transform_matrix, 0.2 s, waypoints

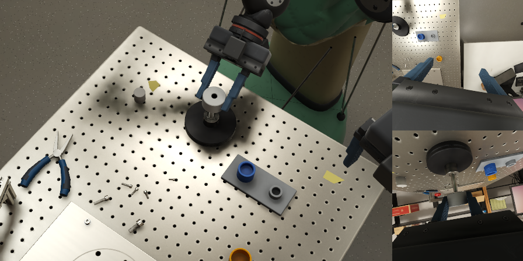R 505 209 973, 81 30 -51, -35 94 0, 41. L 525 552 1194, 0 0 -100, 0 100 0, 110. Camera 954 623 1929, -35 -35 -87, -76 64 5
right matrix: -0.478 -0.351 0.805 0.505 -0.181 0.936 0.301 0.209 -0.860 -0.002 -0.511 0.973; gripper: 0.041
left matrix: -1.000 0.000 -0.002 0.525 0.000 1.000 -0.001 0.552 0.002 -0.001 -1.000 1.194; gripper: 0.110

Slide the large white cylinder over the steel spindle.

right matrix: -0.486 -0.347 0.802 0.505 -0.186 0.938 0.293 0.209 -0.854 -0.007 -0.520 0.953; gripper: 0.001
left matrix: -1.000 0.000 -0.001 0.525 0.000 1.000 0.000 0.552 0.001 0.000 -1.000 1.194
